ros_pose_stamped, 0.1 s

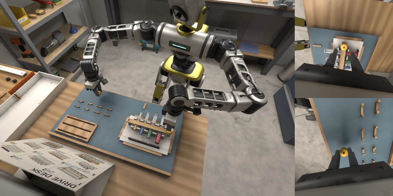R 433 -347 70, 0 0 -100, 97 24 0, 24. L 466 128 154, 0 0 -100, 100 9 0, 40. Base. Camera 804 201 771, -53 -31 -79, -49 87 -1
right_pose: {position: {x: 0.4329, y: -0.3467, z: 0.0701}, orientation: {x: 0.617, y: 0.787, z: 0.000, w: 0.001}}
right_gripper: {position: 0.0241}
left_pose: {position: {x: 0.4661, y: 0.1281, z: 0.1544}, orientation: {x: -0.676, y: -0.737, z: 0.002, w: 0.001}}
left_gripper: {position: 0.0398}
base: {forward: 0.0000, left: 0.0000, turn_left: 0.000}

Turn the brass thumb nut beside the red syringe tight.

right_pose: {position: {x: 0.4422, y: -0.3155, z: 0.0931}, orientation: {x: 0.524, y: 0.852, z: 0.000, w: 0.001}}
right_gripper: {position: 0.0000}
left_pose: {position: {x: 0.4663, y: 0.1282, z: 0.1542}, orientation: {x: -0.676, y: -0.737, z: 0.002, w: 0.001}}
